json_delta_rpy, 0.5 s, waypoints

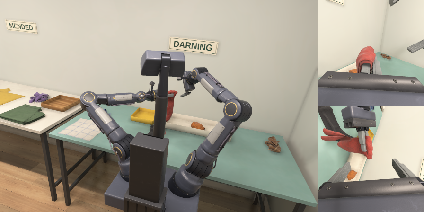R 438 -5 478, 62 52 -59, 46 38 81, 110. L 482 59 397, 64 -77 0, -77 -64 0, 4. Base. Camera -789 -181 861, 89 22 -40, 28 -96 8

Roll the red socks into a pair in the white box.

{"right": {"position": {"x": -16.5, "y": -28.1, "z": -7.6}, "rotation": {"roll": 0.8, "pitch": -0.9, "yaw": 0.0}}, "left": {"position": {"x": -0.2, "y": 0.0, "z": 0.1}, "rotation": {"roll": -0.1, "pitch": 0.1, "yaw": 0.1}}, "base": {"forward": 0.1, "left": 0.0, "turn_left": 0.0}}
